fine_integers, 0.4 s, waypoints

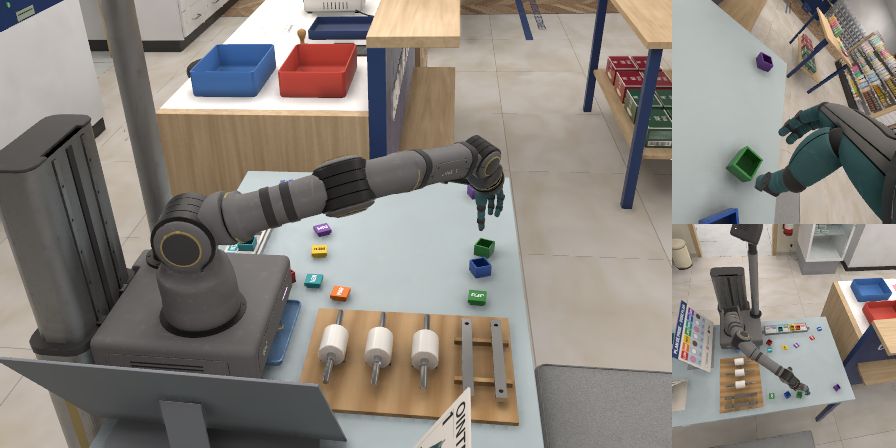R 557 374 931, 0 -1 -100, 40 92 0, 53, tips 12 7 105, 18 72 105, 3 72 105. Base. Camera 467 -909 1682, -15 84 -51, 99 15 -5
55737,37351,93054,6356,30753,-82,5255,1208,674,10474,1802,7216,10531,299,7162,10534,0,0,0

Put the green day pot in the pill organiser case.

55571,37803,88084,6365,30798,83,4704,1218,890,10473,1802,6916,10531,299,6962,10534,9,3,2
